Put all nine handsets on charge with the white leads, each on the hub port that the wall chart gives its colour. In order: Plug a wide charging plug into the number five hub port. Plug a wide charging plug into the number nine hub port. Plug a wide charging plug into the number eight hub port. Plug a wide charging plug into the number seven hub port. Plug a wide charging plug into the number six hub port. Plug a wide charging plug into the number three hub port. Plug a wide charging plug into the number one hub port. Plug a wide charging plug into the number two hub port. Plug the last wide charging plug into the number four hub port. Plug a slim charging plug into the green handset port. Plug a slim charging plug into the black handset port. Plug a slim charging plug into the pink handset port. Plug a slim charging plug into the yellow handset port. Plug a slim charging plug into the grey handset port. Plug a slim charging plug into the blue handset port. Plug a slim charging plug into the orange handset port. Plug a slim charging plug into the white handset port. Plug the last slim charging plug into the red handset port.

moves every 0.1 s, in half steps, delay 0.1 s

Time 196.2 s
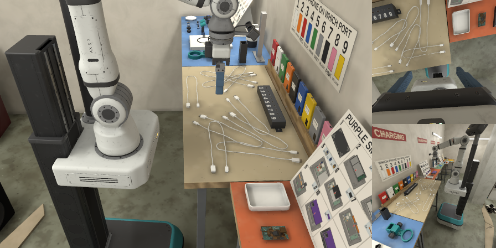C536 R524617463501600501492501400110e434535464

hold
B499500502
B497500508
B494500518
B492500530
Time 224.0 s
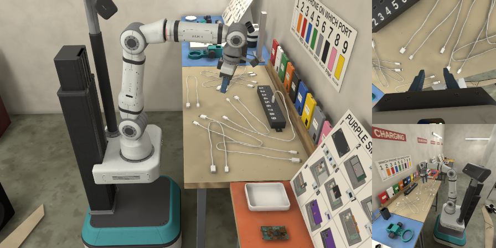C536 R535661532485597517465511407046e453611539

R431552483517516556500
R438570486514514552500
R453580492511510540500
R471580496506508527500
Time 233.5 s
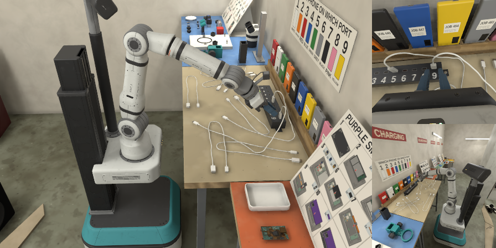C536 R584675512575566501499503400021e454611537

R465450469539538496500
R485466465544542495500
R495474463545542496500
R500482461545542496500
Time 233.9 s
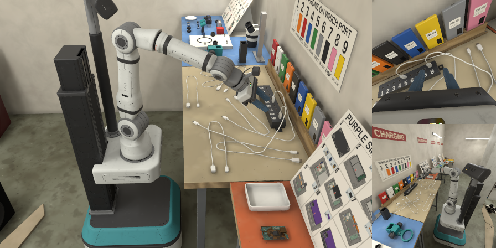C536 R575664506577564499474530408046e445610540

R506488461544542495500
R508490462544542493500
R510492463544542493500
R511496461544542495500
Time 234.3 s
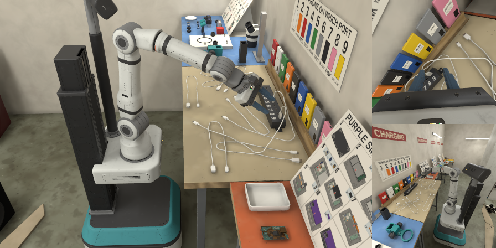C536 R576660498578562497451558435046e447610538

R513496462544542495500
R514498463544542495500
R514498463544542495500
R514498463544542493500
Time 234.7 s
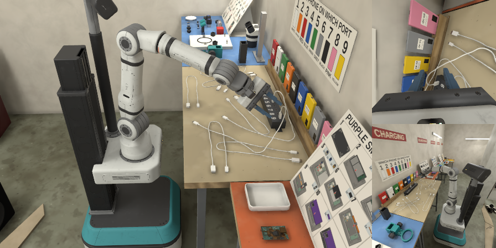C536 R579660490579561493439575475046e451611536

R514502463544542493500
R514504463544542495500
R514506463544542495500
R516506463544544495500
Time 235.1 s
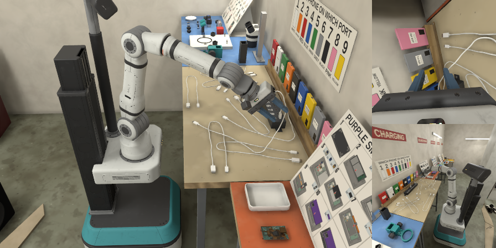C536 R582660481578562489442577525046e457612532

R515506465544544493500
R517508466544542493500
R515512465544542495500
R517516466545542496500
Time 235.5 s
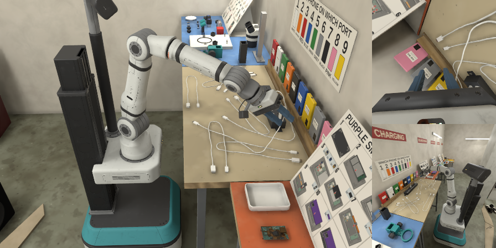C536 R586661474576563486457566561046e461613529

R516516468546542494500
R516520468544542493500
R515524472544542495500
R517534472544542495500
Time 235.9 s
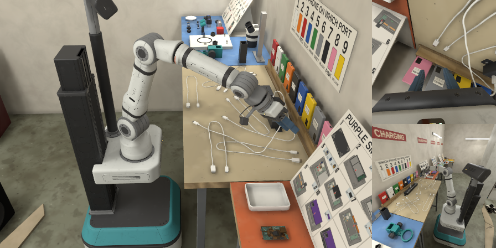C536 R589665467574566485482541589046e467616524

R517542472544542495500
R515558476539538496500
R513570482533532495500
R509566489521522496500
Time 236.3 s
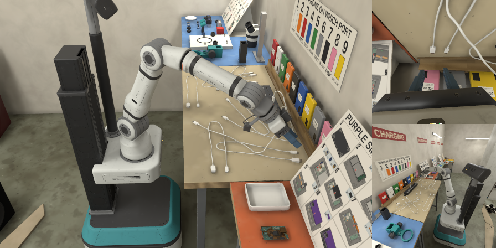C536 R593674462571569485511511599046e474619520

R505554494509510500500
R502532501
R500512500500500500500
hold
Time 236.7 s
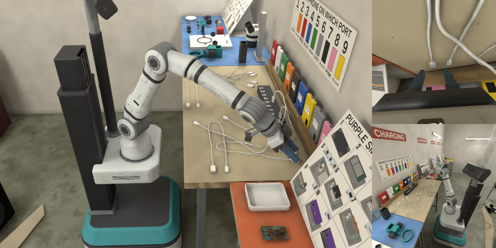C536 R594686460570570484521501598046e477621517

R500498500
R500498500500500500473
R501502498501500503500
R502504496
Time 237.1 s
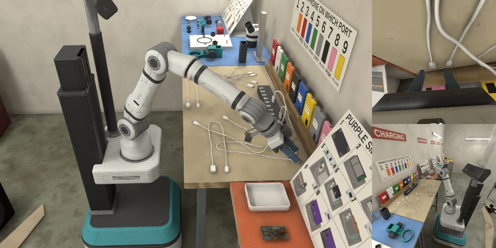C536 R594686460570570484521501598041e477621517

R503508497501500503500
R501510498
R500512500
R500512500
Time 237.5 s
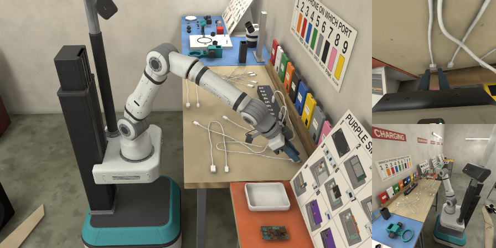C536 R595688460569571485521500598019e479622516

R500512500
R500512500
R500510500
R500500500
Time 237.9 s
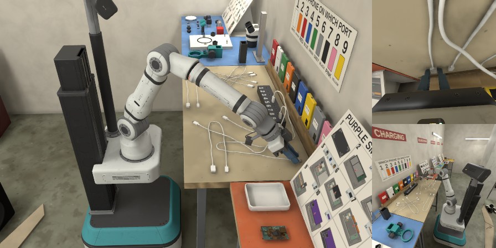C536 R595690460569571485521500598019e479622516

hold
hold
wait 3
R500500500500500500481
hold
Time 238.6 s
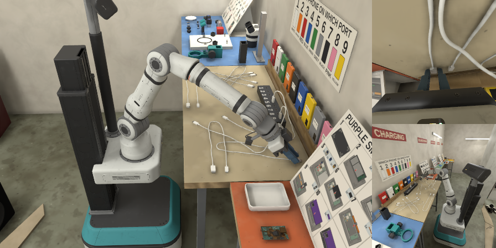C536 R595690460569571485521500598019e479622516

hold
hold
R500496500
R500482500
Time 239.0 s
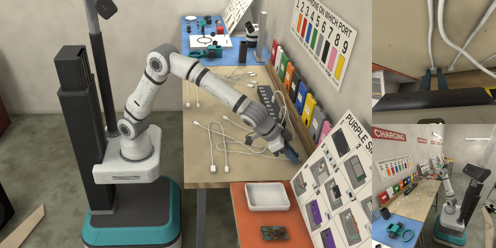C536 R595690460569571485521500598015e479622516

R500472500
R500480500
hold
hold
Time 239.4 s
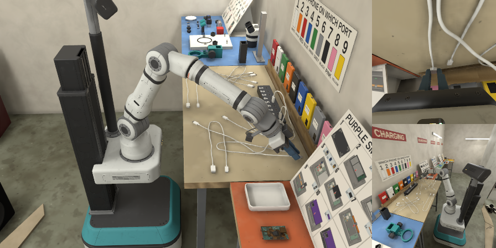C536 R595686460569571485521500598015e478622517

hold
R498476504498498499500
R497452507496494500500
R492436518481480503500
R490436526467468505500
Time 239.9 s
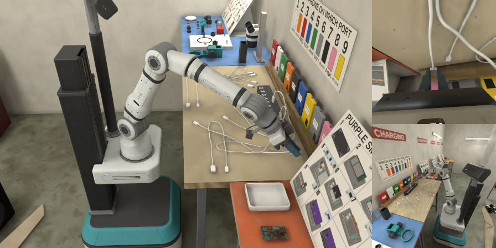C536 R594681460569570485519502598015e477621518

R489446530461460504500
R489460530459456504500
R490474528456456505500
R490480528456456505500
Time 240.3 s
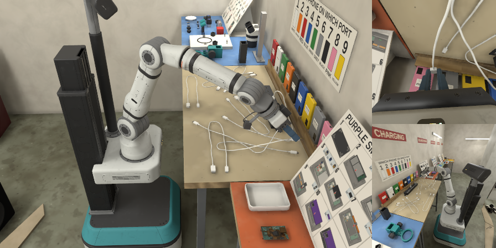C536 R592670466571568485492529595015e471618522

R492482527458456505500
R492484527458456505500
R492486527459458504500
R491486529459458504500
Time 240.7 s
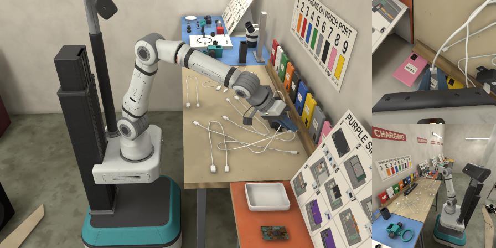C536 R590666472574566487462556574015e467615526

R493488530458456505500
R494488532456456505500
R494492532456456505500
R494492534458456505500
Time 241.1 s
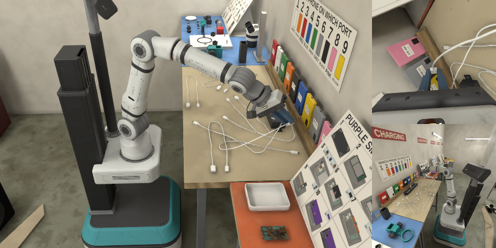C536 R589663479576565490443573538015e463614529

R494492532458456505500
R496494533458456505500
R495494535458456505500
R495496537456456505500
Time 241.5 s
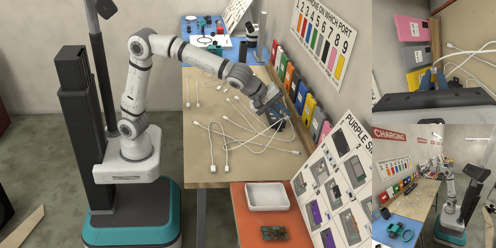C536 R587662486576565494435576493015e461613531

R495496537456456505500
R496496538459456504500
R495498537458456505500
R496500538456456505500
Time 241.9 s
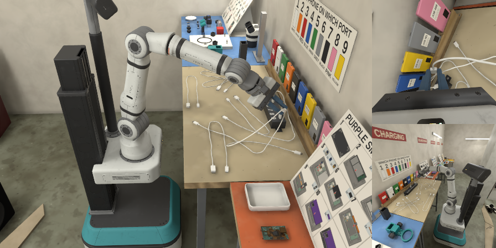C536 R586661494576565497442565450015e458612533

R497500540456456505500
R498502539458458505500
R497504540458458505500
R498506545459456504500
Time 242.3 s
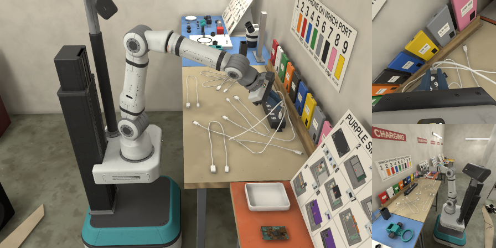C536 R586661502574567500462541417015e456612535

R501510553459456504500
R505520557458458505500
R516538557465466504500
R524554550477476503500
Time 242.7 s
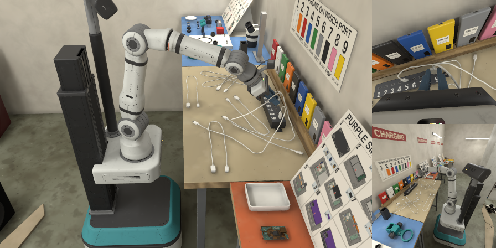C536 R586664513572570501491511401015e455611537

R521556531488488501500
R513544515
R505524504
R502508501
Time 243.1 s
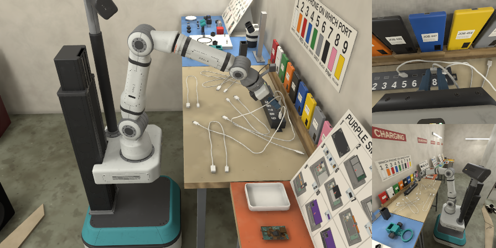C536 R590675520571571501502499400015e460612538

hold
hold
hold
hold
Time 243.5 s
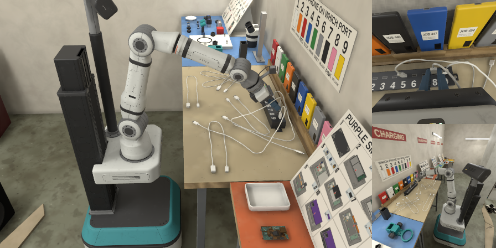C536 R590676520571571501502500400015e460612538

hold
R500500500
R500504500
R500510500
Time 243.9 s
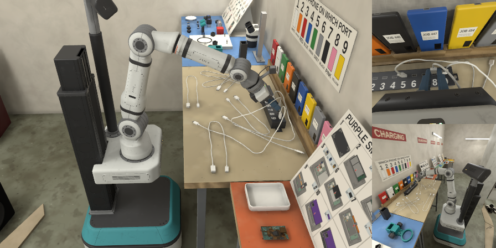C536 R590676520571571501502500400015e460612538

R500512500
R500512500
R500510500
R500510500
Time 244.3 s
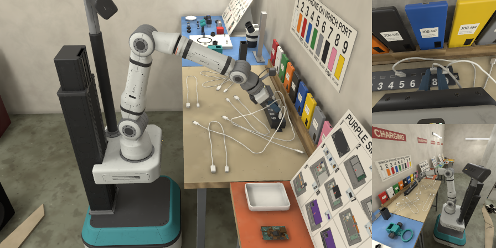C536 R590678520571571501501500400015e461613537

R498512499
R498514499
R498518499
R500522500
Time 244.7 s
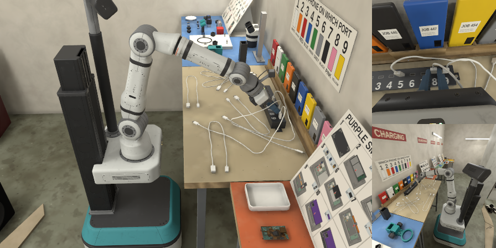C536 R590679520572570501501500400015e461613537

R500524500
R500526500
R500524500
R498528499
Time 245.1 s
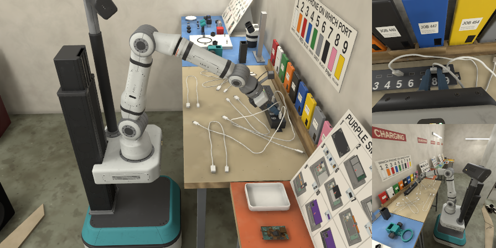C536 R590681520572569501501500400015e461613537

R500534500
R503502499500500504500
R501502498
hold
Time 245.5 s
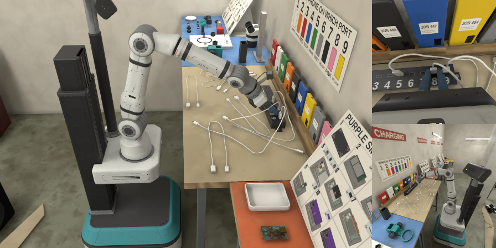C536 R590681520573569501501500400015e461613537

hold
hold
hold
hold
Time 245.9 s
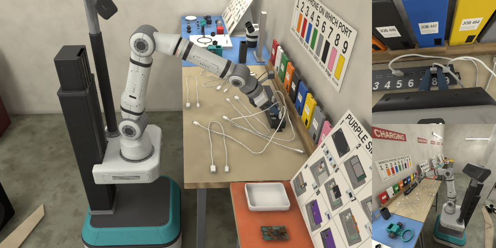C536 R590681520572569501502500400015e461613537

hold
hold
hold
hold
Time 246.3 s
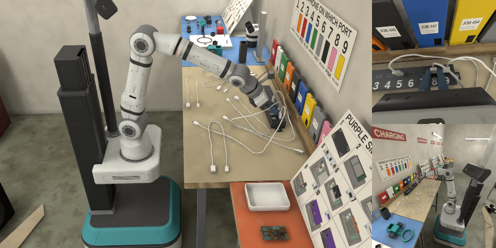C536 R590681520572569501502500400015e461613537

hold
hold
hold
hold
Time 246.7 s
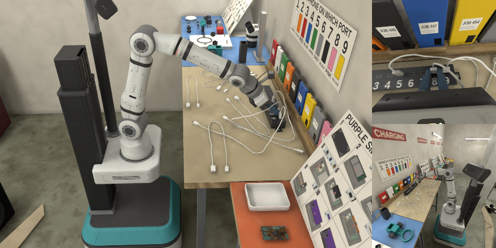C536 R590681520572569501501500400015e461613537

hold
hold
hold
hold
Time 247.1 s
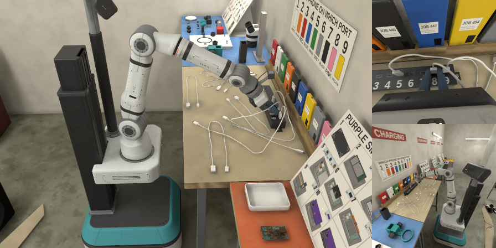C536 R590681520572569501501500400015e461613537

hold
hold
hold
hold
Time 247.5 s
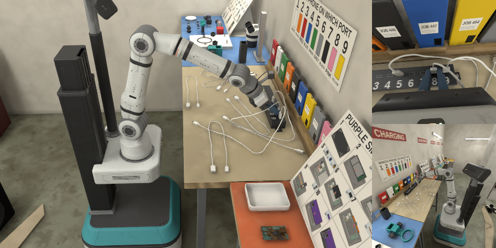C536 R590681520572569501501500400015e461613537

R500502500499500502510
R498504499500500504506
hold
hold
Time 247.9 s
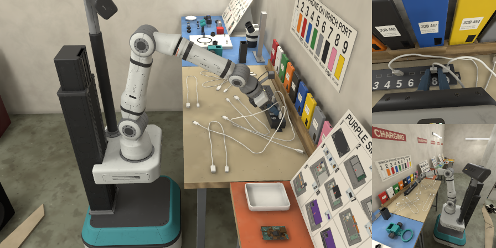C536 R590681520571570501502500400021e461613537

R500498500
R487486501
R469468501
R443442505506504507500
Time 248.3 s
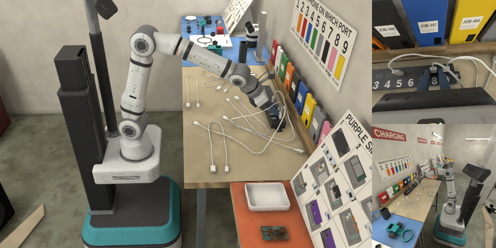C536 R589681520570571501502500400021e460612537

R425426511512512518525
R427430522519522530500
R439444534526528540500
R455462541531532544500
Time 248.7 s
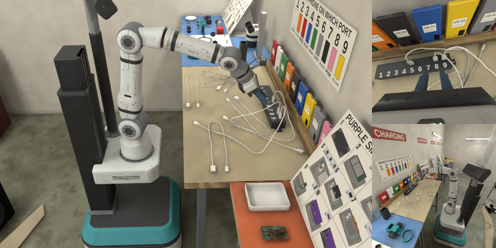C536 R575667523562578502493508401031e449611540

R461472548531534544500
R468484553532532547500
R471490560532532547500
R477496562532532547500
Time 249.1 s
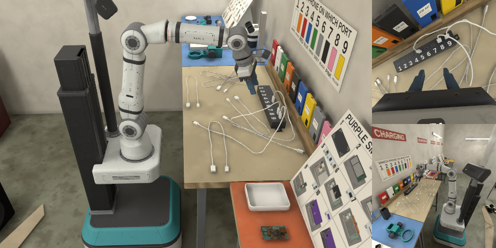C536 R566660533535593510465522409046e454611540

R478500565532532545500
R481508564532532545500
R481512564532532545500
R483520563532532547500
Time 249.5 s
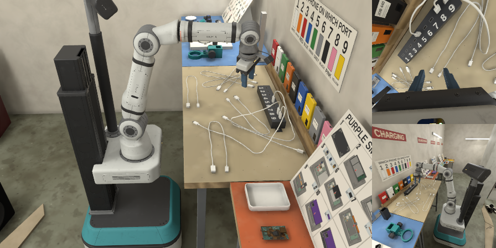C536 R561660546507596526438525426046e465614539

R483528558532532545500
R485542553532530545500
R486554546532530545500
R491570540529528539500
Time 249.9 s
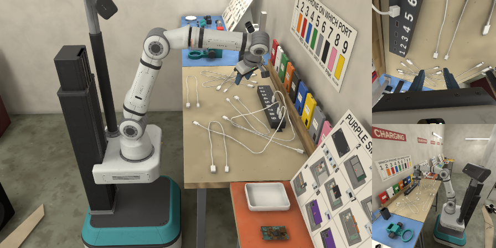C536 R557668559483584551414513450046e476617538

R491582531522522529500
R492574518513514519500
R497556507
R499532502
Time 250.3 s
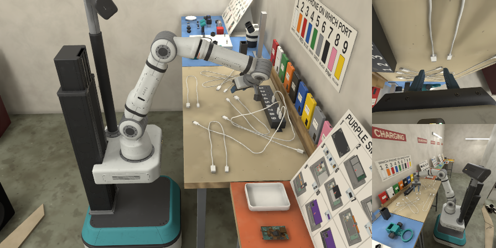C536 R555682565476572564407501464046e480619537

R499512502500500500500
hold
R500498500
hold
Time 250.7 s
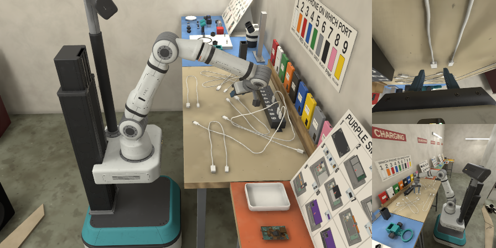C536 R555686565475572565407500464046e481619537

hold
R500502500500500500477
R499506497498500499500
R499510497496500500500
R498510499
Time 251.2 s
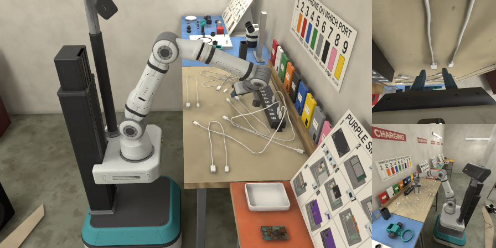C536 R555687565476573564407500464036e481619537

R500512500
R498512499
R500510500
R500510500
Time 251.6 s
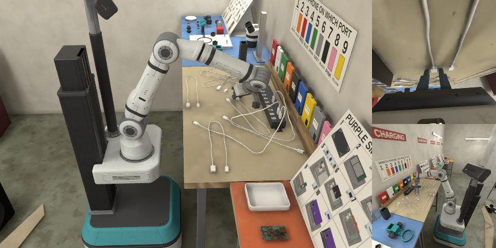C536 R555690565475573564407500464023e481620537

R500512500
R500500500
hold
hold
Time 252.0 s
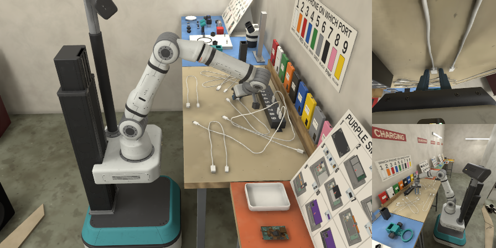C536 R555690565475573564407500464023e482620537

hold
hold
hold
R500500500500500500477
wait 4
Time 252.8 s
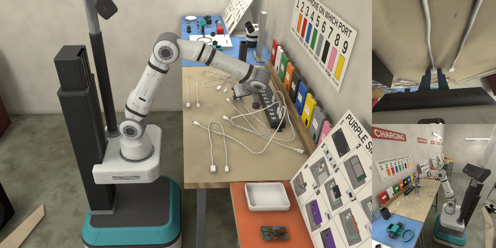C536 R555690565476573564407500464015e482620537

hold
R498498499
R498486499
R500474500
R500478500
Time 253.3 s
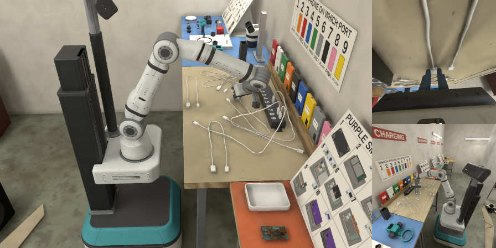C536 R555688565476573564407500464015e481619537

hold
hold
hold
R501476498499498497500
R504450495496496494500
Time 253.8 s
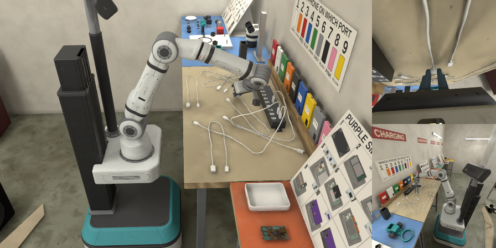C536 R555686565475573564407500464015e480619537

R512428483488488484500
R521420472480480471500
R524428467473472462500
R526446466471470457500
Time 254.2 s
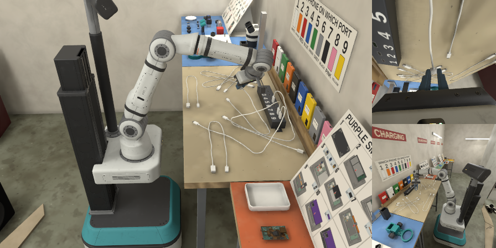C536 R558671560482583553412510454015e476617538

R527462464471470457500
R527470459469470456500
R529478460469468456500
R529482460469468456500
